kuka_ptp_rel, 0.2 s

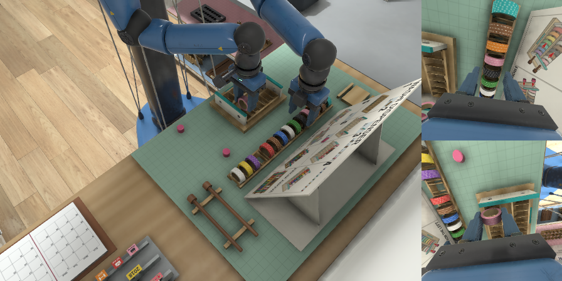R joints -26 8 97 0 -105 -64, 440 -40 99, 0 0 -100, -100 0 0, 42. L joints -17 27 63 0 -90 -72, 572 60 69, 0 0 -100, 100 0 0, 54. Torso joints 769. Base. Camera 856 -507 832, -44 34 -83, 67 74 -5

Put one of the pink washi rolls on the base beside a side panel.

R: PTP_REL {A1 0.12, A2 -0.21, A3 -2.68, A4 0.00, A5 2.89, A6 -0.11}
R: GRIP(38.1)
L: PTP_REL {A1 0.00, A2 0.38, A3 -3.11, A4 0.00, A5 2.73, A6 -0.01}
